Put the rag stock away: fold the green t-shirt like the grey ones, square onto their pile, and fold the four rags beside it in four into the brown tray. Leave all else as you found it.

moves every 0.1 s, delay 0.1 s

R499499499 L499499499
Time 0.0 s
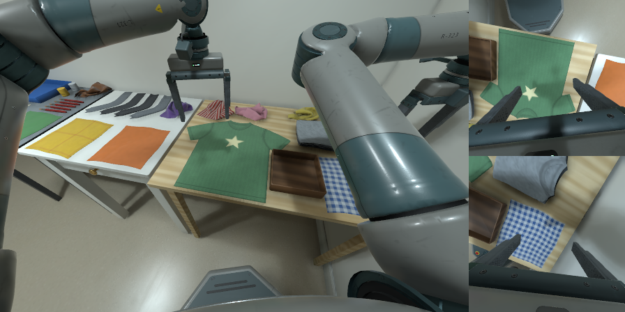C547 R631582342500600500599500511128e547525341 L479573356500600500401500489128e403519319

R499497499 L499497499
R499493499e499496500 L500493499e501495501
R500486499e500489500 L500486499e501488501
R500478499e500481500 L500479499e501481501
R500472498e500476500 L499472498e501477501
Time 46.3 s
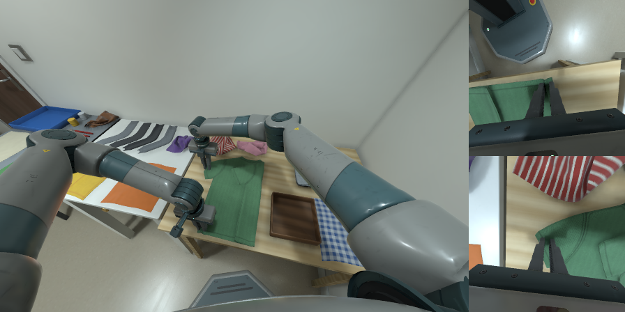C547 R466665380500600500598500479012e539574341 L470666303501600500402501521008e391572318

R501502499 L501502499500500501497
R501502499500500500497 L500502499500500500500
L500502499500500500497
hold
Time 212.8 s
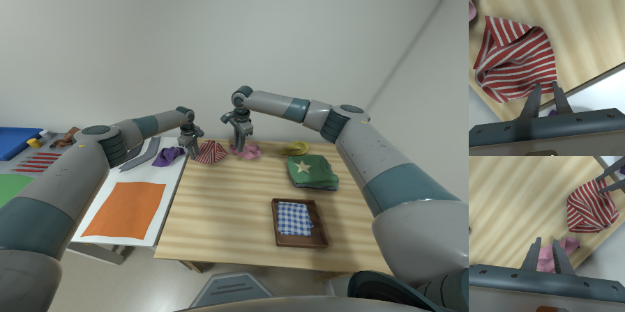C547 R507638388495600500452498588028e582569342 L446665400500600500457500410028e411575326

hold
hold
L500503498500500500494
hold
L500502498500500500494
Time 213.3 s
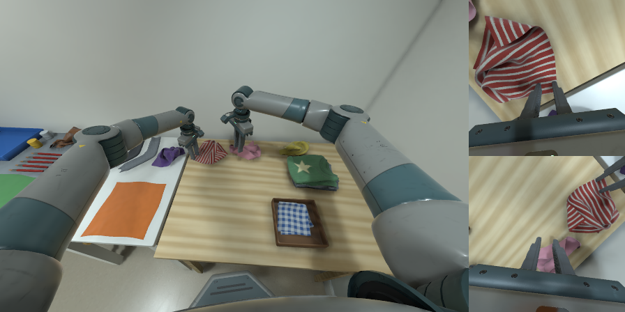C547 R507638388495600500452498588028e582569342 L446665401500600500457500410022e411575326

hold
L500502498500500500494
hold
L500502498500500500497
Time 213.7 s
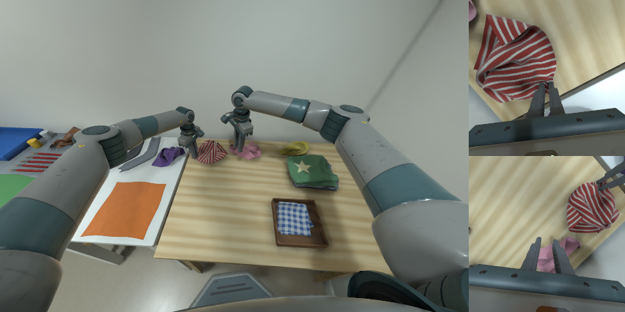C547 R507638388495600500452498588028e582569342 L446665400500600500457500410011e411575326

L500501498
L500501498500500500497
L500502498
hold
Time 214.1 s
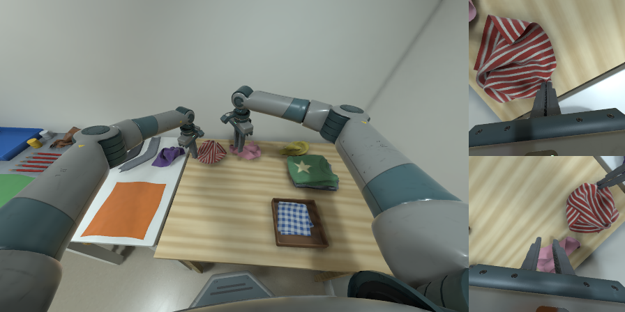C547 R507638388495600500452498588028e582569342 L446665400500600500457500410002e411575326

hold
hold
L500501498500500500504
hold
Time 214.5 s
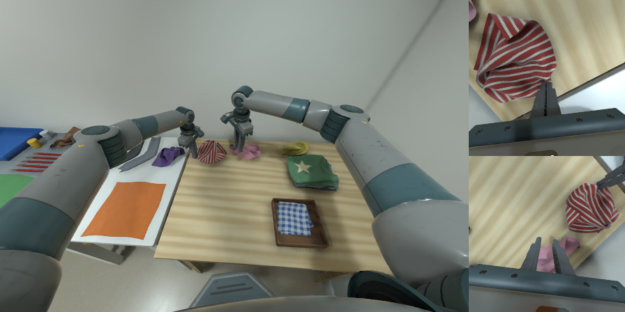C547 R507638388495600500452498588028e582569342 L446665400500600500457500410002e411575326

L500502499
hold
hold
hold
